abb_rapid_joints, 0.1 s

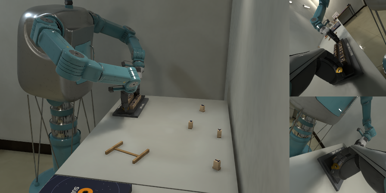R joints 77 47 -96 102 116 -50 -74, 384 -112 45, -5 13 -99, -34 93 14, 20, tips 15 30 124, 24 64 125, 7 66 125. L joints 65 57 -88 121 71 -33 -15, 381 115 45, 4 -13 -99, -26 96 -13, 18, tips 17 -30 124, 24 -62 125, 6 -64 125. Torso joints 267. Base. Camera 762 -1433 564, -20 93 -32, 98 21 0
T_ROB_R: MoveAbsJ [77.5,46.8,-96.2,102.2,115.6,-50.2,-74.3], vmax, fine, tool0;
T_ROB_R: g_MoveTo 19.5;
T_ROB_R: Set_thumb [15.1,30.3,124.1];
T_ROB_R: Set_index [23.8,63.8,125.2];
T_ROB_R: Set_middle [6.5,65.9,125.3];
T_ROB_L: MoveAbsJ [65.0,57.5,-87.9,120.5,71.0,-32.8,-15.2], vmax, fine, tool0;
T_ROB_L: g_MoveTo 18.4;
T_ROB_L: Set_thumb [16.9,-29.8,123.6];
T_ROB_L: Set_index [23.8,-62.1,124.8];
T_ROB_L: Set_middle [6.1,-64.3,124.7];
Set_torso [266.9];
Set_base [0.0,0.0,0.0];

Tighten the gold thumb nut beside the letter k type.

T_ROB_R: MoveAbsJ [78.7,52.0,-100.3,110.4,105.8,-35.9,-55.0], vmax, fine, tool0;
T_ROB_R: g_MoveTo 4.1;
T_ROB_R: Set_thumb [16.3,39.6,121.7];
T_ROB_R: Set_index [22.9,58.5,123.5];
T_ROB_R: Set_middle [6.2,59.3,123.0];
T_ROB_L: MoveAbsJ [69.6,53.5,-89.3,111.7,97.7,-39.7,-48.8], vmax, fine, tool0;
T_ROB_L: g_MoveTo 3.4;
T_ROB_L: Set_thumb [15.3,-43.8,119.1];
T_ROB_L: Set_index [22.7,-56.3,122.6];
T_ROB_L: Set_middle [6.0,-57.0,121.7];
Set_base [0.1,-0.1,0.0];
